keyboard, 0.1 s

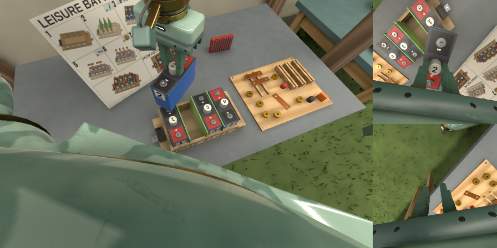R 450 327 113, 0 100 0, -95 0 31, 22. L -29 265 254, 0 100 0, -86 -1 51, 23. Base. Head 19 68. Camera 499, 0 92 38, 100 0 0

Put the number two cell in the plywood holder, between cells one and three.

L> d12 r1 s7 q1 x23
